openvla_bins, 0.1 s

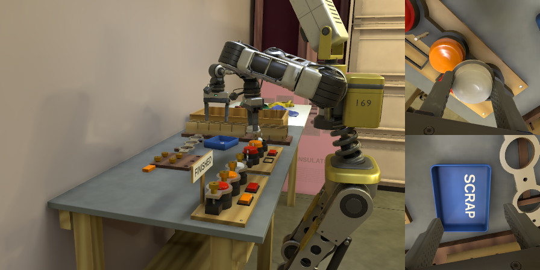R 63 -74 1630, -1 97 22, -95 -8 31, 79. L 204 -34 1478, 7 97 23, -19 -21 96, 48. Base. Camera 417, 0 -97 -22

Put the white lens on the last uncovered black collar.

128 128 128 128 128 128 183 135 132 139 128 128 128 105 128 128 128
